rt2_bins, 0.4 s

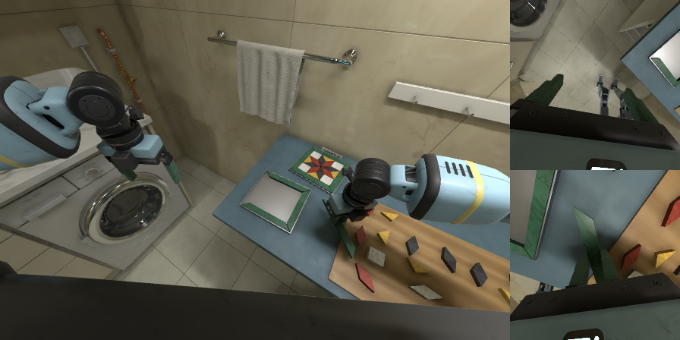R 428 -243 848, 1 -1 -100, 23 -97 1, 23. L 432 286 1011, 0 0 -100, 0 -100 0, 110. Base. Camera 170 5 1355, 66 4 -75, 7 -100 0

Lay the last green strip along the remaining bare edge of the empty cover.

0 169 186 128 129 128 85 223 128 128 128 128 128 128 0 128 128 128
